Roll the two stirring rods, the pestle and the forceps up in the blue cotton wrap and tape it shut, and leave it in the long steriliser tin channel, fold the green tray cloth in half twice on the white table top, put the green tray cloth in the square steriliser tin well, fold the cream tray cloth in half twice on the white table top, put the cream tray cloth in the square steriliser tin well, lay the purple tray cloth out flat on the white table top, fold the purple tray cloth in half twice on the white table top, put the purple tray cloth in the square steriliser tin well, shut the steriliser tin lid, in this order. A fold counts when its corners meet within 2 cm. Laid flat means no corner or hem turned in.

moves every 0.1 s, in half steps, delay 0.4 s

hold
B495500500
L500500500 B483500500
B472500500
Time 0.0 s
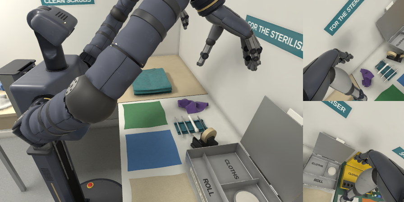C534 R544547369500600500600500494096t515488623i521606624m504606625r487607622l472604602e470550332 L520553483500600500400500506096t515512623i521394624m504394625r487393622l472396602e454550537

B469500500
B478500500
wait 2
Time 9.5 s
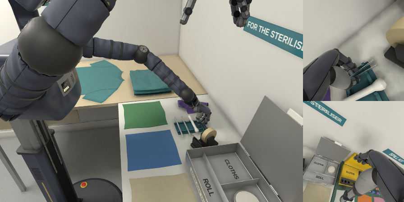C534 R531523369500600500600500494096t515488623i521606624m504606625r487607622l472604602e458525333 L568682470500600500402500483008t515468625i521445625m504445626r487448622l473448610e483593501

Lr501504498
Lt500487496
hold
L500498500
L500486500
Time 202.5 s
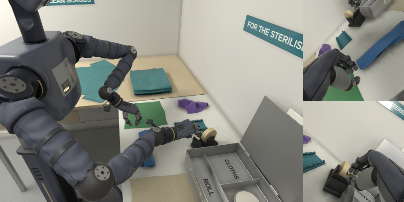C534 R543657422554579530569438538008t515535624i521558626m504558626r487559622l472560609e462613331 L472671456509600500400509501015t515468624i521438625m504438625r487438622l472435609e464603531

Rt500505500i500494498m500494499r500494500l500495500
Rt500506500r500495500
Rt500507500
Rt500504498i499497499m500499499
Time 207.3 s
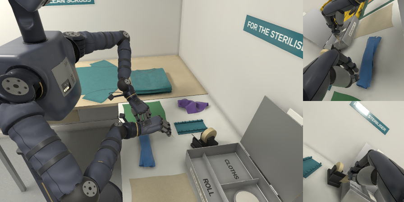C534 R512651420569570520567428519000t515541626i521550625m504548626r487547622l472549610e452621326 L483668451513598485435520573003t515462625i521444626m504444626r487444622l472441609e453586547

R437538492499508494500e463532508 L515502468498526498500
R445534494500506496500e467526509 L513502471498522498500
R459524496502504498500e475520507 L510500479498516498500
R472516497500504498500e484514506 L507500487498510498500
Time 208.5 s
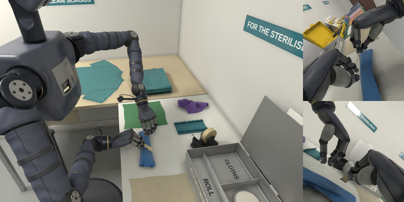C534 R485666417575564513563423511000t515540626i521550625m504548626r487547622l472549610e435636329 L489669437509597476467526591003t515462625i521444626m504444626r487444622l472441609e467583535

hold
hold
hold
hold
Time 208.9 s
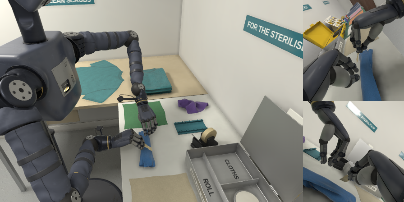C534 R485666417575564513563423511000t515540626i521550625m504548626r487547622l472549610e435636329 L489669437509597476467526591003t515462625i521444626m504444626r487444622l472441609e467583535

hold
hold
hold
R498506500 L503502488502500502500t500496500i500503500m500503500r500503500l501503500
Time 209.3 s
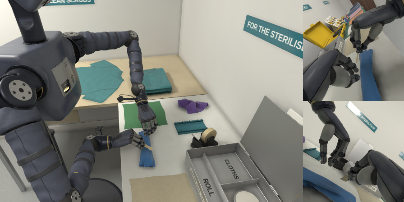C534 R485666417575564513563423511000t515541626i521550625m504548626r487547622l472549610e435636329 L489669437509597476467526591003t515462625i521444626m504444626r487444622l472441609e467583535

R498512498 L506506477504500502500t500496499i500502500m500501500r500505500l501506500
R498514498 L507508469506500501500t500491498i500504499m500503499
R496514498 L507508467506500503500t501490496i500505498m500503498l500503500
R494516499 L507506467506500503500i500505498m500503499
R492516499 L507506469506500501500t500497499i500503499m500501500
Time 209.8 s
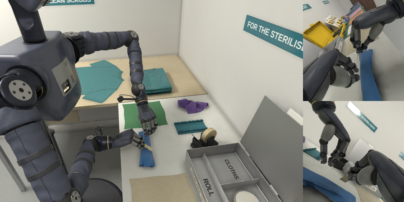C534 R485666417576564513563423511000t515540626i521550625m504548626r487547622l472549610e435636329 L489669436509597476467525591003t515462625i521444626m504444626r487444622l472442609e468583534

R490516499 L505508469504500502500
R488516499 L507510469504500502500t500498500
R488516499 L507510469506500501500
R490518497 L507512469506500501500
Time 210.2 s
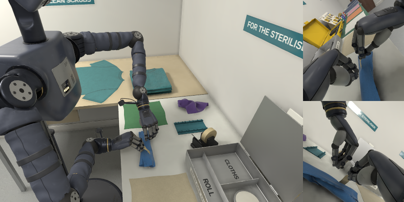C534 R484670416576564513563423511000t515541626i521550625m504548626r487547622l472549610e434637329 L491671429507598481467521592000t515456623i521446625m504448624r487449622l473447609e475581525

R492518497 L505512473
R494516499 L502512480502500502500
R496508500 L501508490
hold
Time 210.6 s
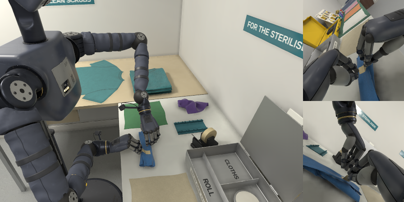C534 R481673416576564513563423511000t515540626i521550625m504548626r487547622l472549610e432638330 L492673423506599485467516593000t515457624i521447625m504448625r487449622l472447609e480580516

L500500500
hold
hold
R500502500
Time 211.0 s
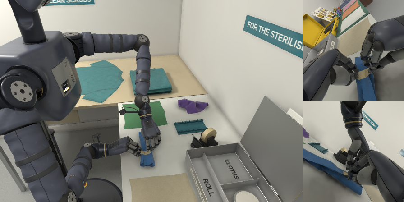C534 R480677416576564513563423511000t515540626i521549625m504548626r487547622l472549610e431639330 L493675418504599487466514593000t515457624i521446625m504448625r487449622l472447609e483581510

hold
hold
hold
hold
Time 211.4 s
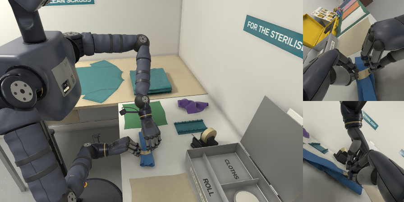C534 R480677416576564513563423511000t515540626i521549625m504548626r487547622l472549610e431639330 L493675418504599487466514593000t515457624i521446625m504448625r487449622l472447609e483581510

hold
hold
hold
hold
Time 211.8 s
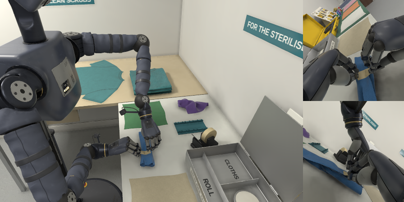C534 R480677416576564513563423511000t515540626i521549625m504548626r487547622l472549610e430639330 L493675418505599487466514593000t515457624i521446625m504448625r487449622l472447609e483581510

hold
hold
L498504500
L494508499
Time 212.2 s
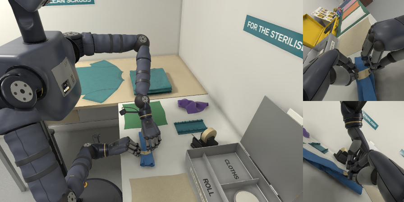C534 R480677416575564513563423511000t515540626i521549625m504548626r487547622l472549610e430639330 L493675418505599487466514593000t515457624i521446625m504448625r487449622l472447609e483581510

L494510499
L494512499
L494512501e500510496
L496512500
L498512500
L498510500t501496499i499504499m500501500r500504500l500503500
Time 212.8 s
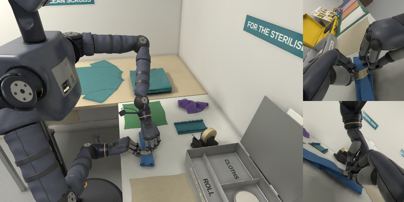C534 R480677416575564513563423511000t515540626i521549625m504548626r487547622l472549610e430639330 L492677418505599487466514593000t515457624i521446625m504448625r487449622l472447609e483583510

L500508502t501493497i499505498m500502499
L502506502
Ll500502500
L500502500t501494498
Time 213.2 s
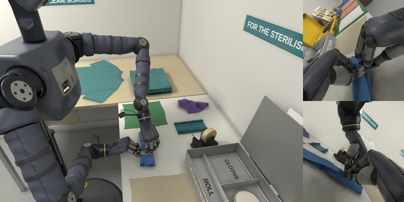C534 R480677416576564513563423511000t515540626i521549625m504548626r487547622l472549610e430639330 L491679418505599487466514593000t515457624i521446625m504448625r487449622l472447609e482585509

hold
hold
hold
hold
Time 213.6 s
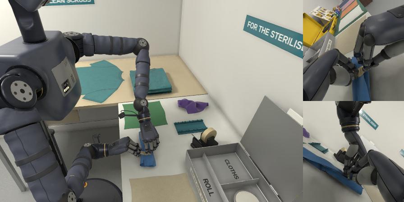C534 R480677416575564513563423511000t515540626i521549625m504548626r487547622l472549610e430639330 L491680418504599487466514593000t515455623i521447625m504449624r487453622l472450609e482586510

hold
hold
R500502500 L500502500
R500504500500500502500 L500504500
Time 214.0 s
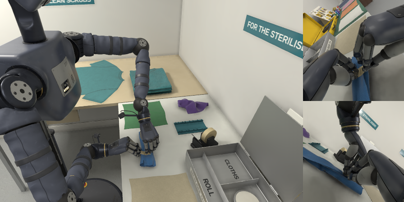C534 R480677416575564513563423511000t515540626i521549625m504548626r487547622l472549610e430639330 L491680418505599487466514593000t514455623i521447625m504449624r487453622l472451610e482586510

R498506500500500504500
R498506500500500504500 L500506500
R500506500500500504500 L500506500
R500504500e508498501 L500504500
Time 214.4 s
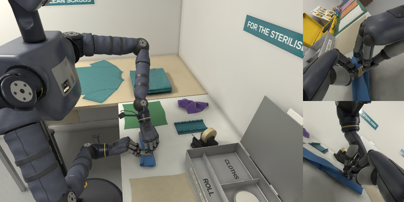C534 R480677416576564513563423511000t515540626i521549625m504548626r487547622l472549610e430639330 L491680418505599487466514593000t514455623i521446625m504449624r487453622l472451610e482586510

R500502498498500502500
R500502500
hold
hold
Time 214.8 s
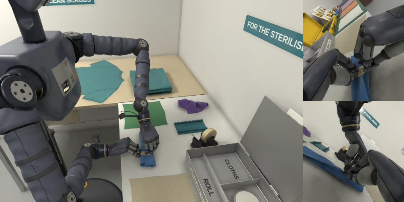C534 R480678416574566513565425511000t515541626i521549625m504548626r487547622l472549610e430639330 L491681418505599487466514593000t514455623i521447625m504449624r487453622l472451610e482587510

hold
hold
R500500500
Rt501509497i499497499m500499498r500503500l500503500
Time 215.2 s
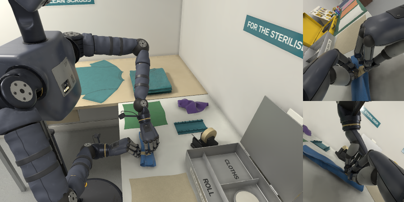C534 R480679416573567513566426512000t514541626i521549625m504549626r487547622l472549610e431639330 L491681418505599487466514593000t514455623i521447625m504449624r487453622l472451610e482587510

Rt501499498i500508501m500507499r500510501l499507500
Rt501492499i500511500m500513499r500517502l500512500
Rt501490499i500511500m500513500r500511500l500512500
Rt500489500i500512500m500509500r500507499l501507500
Rt500492499i500505499m500503500l501505500
hold
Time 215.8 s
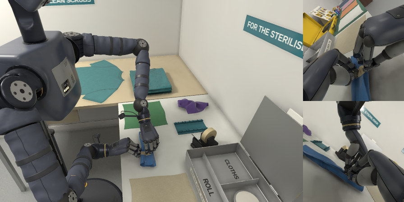C534 R480679416573567513566426512000t514540625i521552626m504552625r487553622l472553609e431639330 L491681418505599487466514593000t514455623i521447625m504449624r487453622l472451610e482587510

hold
Rt500501500
Rt500503501
hold
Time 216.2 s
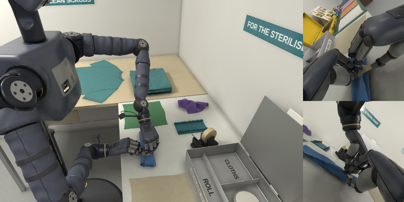C534 R480679416573567513566426512019t515529624i521563626m504563625r487563622l473564610e431639330 L491681418505599487466514593000t514455623i521447625m504449624r487453622l472451610e482587510

hold
hold
hold
hold
R492498499500500502500
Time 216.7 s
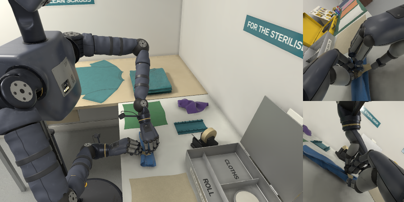C534 R480679416573567513566426512018t515530624i521562625m504563625r487563622l473565610e431639330 L491681418505599487466514593000t514455623i521447625m504449624r487453622l472451610e482587510

R483496496499500506500
R483492496499500508500
R490486497499500508500
R494484501499500508500
R498484500499500508500
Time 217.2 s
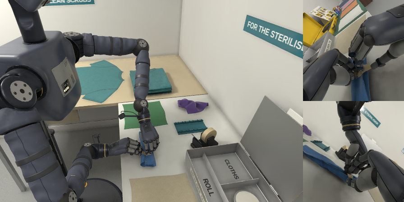C534 R479678416573567513566426512017t515531624i521562625m504563625r487563622l473565610e431639330 L491681418505599487466514593000t514455623i521447625m504449624r487453622l472451610e482587510

R502484500499500508500
R502488500499500506500
R500494500498500504500
R500498500
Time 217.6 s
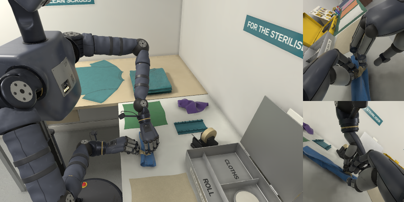C534 R476676415568572512571431512017t515531624i521562625m504563625r487563622l473565610e430638328 L491681418505599487466514593000t514455623i521447625m504449624r487453622l472451610e482587510

hold
hold
hold
hold
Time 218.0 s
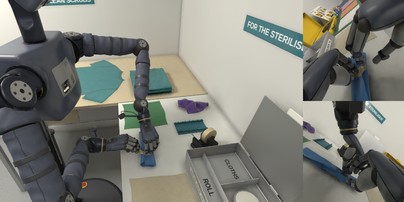C534 R476674415565575511574434513017t515531624i521562625m504563625r487563622l473565610e431637327 L491681418505599487466514593000t514455623i521447625m504449624r487453622l472451610e482587510

R504500500500500502500t500505500i500497500m500495500r500494500l500494500
R508500501500500504500
R508500501498500504500t500505500i500497500m500495500r500494500l500494500
R508500503498500504500t500505500i500496500m500495500r501494500l500494500
R508500503498500504500t500505500m500495500r500494500l500494500
R508502501498500504500t500505500i500496500m500495500r500495500
R508502501501500506500t500505500i500496500m500495500
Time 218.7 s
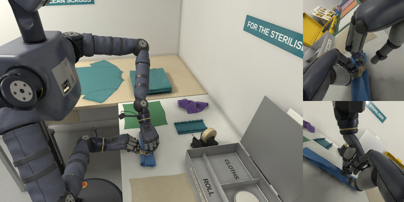C534 R477674415563576511575436513011t515534625i521560625m504559625r487559622l473561610e431637327 L491681418505599487466514593000t514455623i521447625m504449624r487453622l472451610e482587510

R508500501501500506500i500496500m500497500
R510502501498500504500i500496500
R510504501498500504500t500505500i500495500m500495500r500496500l500496500
R508508501i500495500e510496503
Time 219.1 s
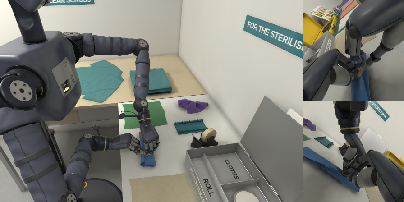C534 R479674416561579510577438514000t515540625i521556625m504553625r487552622l472554610e432637327 L491681418505599487466514593000t514455623i521447625m504449624r487453622l472451610e482587510

R506510501500500504500t500506499i500494498
R504506502t500509497i499494498m500497498
Rt501514496i499493498m500496498
Rt501515495i499493498
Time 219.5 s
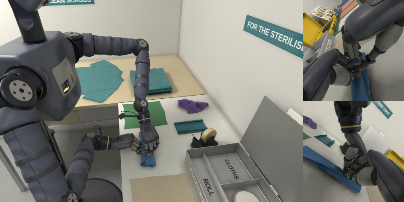C534 R480675416558581510580441514000t515542625i521553626m504550626r487550622l472553610e433636328 L491681418505599487466514593000t514455623i521447625m504449624r487453622l472451610e482587510

hold
hold
Rt502514496
hold
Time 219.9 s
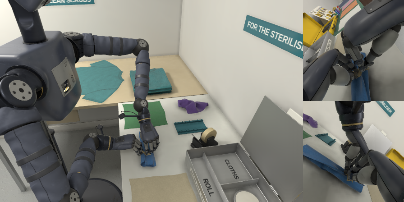C534 R481676416556582510581443514000t514542626i521550626m504548626r487547622l472549610e435636328 L491681418505599487466514593000t514455623i521447625m504449624r487453622l472451610e482587510

hold
hold
hold
hold
hold
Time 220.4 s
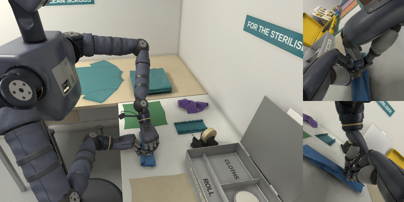C534 R481676416556582510581443514000t514542626i521550625m503547626r487547622l472549610e435636328 L491681418505599487466514593000t514455623i521447625m504449624r487453622l472451610e482587510

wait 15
R500506500
R502510500
R502512500498500502500
R500512500
R500512500
R502510500500500502500
R502510500
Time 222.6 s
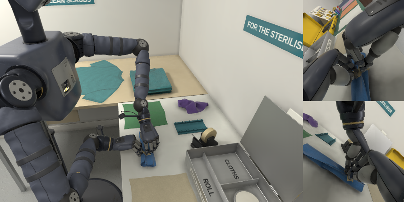C534 R481677416556582510581443514000t514542626i521550625m503548626r487547622l472549610e434636328 L491681418505599487466514593000t514455623i521447625m504449624r487453622l472451610e482587510

R502512502
R502512502500500502500
R504512500m501497498
R506512499
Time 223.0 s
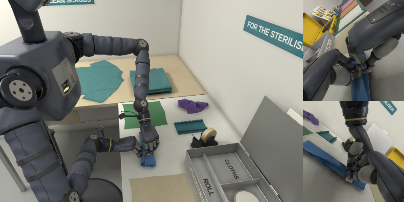C534 R482680416555583509582444514000t514542626i521550625m503547626r487547622l472549610e434637329 L491681418505599487466514593000t514455623i521447625m504449624r487453622l472451610e482587510

R506512499500500502500
hold
hold
hold
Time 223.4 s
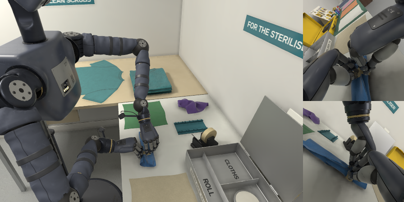C534 R482682417554583510582445514000t514542626i521550625m504547626r487547622l472549610e434637329 L491681418505599487466514593000t514455623i521447625m504449624r487453622l472451610e482587510

hold
hold
hold
hold
